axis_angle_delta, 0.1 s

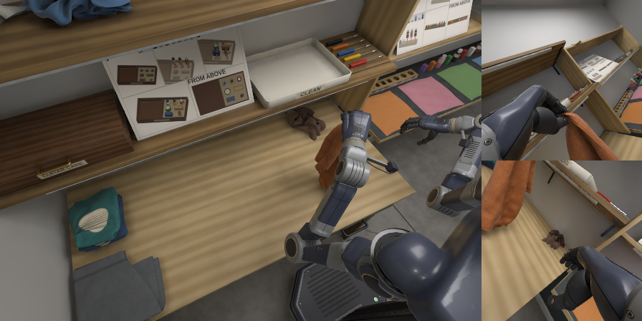R 419 -398 202, 22 13 -97, 84 47 26, 69, tips 15 5 124, 21 89 125, 4 89 125, -12 90 122, -27 89 109. L 463 -36 433, 56 -52 -65, -48 44 -76, 0, tips 15 -40 125, 22 -52 126, 3 -48 125, -12 -47 122, -28 -48 109. Base. Camera 118 536 1063, 50 -23 -84, -44 -90 -1

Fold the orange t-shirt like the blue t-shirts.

right gripper: 7.0; thumb: 0.0 0.0 0.0; index: 0.0 0.0 0.0; middle: 0.0 0.0 0.0; ring: 0.0 0.0 0.0; little: 0.0 0.0 0.0
left position: 0.1 0.6 4.1; rotation: -0.62 -0.57 -0.54 6.4; thumb: 0.6 -3.9 -2.2; index: -0.5 2.5 -1.2; middle: 0.1 1.0 -0.6; ring: 0.0 0.0 0.0; little: 0.0 0.0 0.0
base: 0.0 0.0 0.0
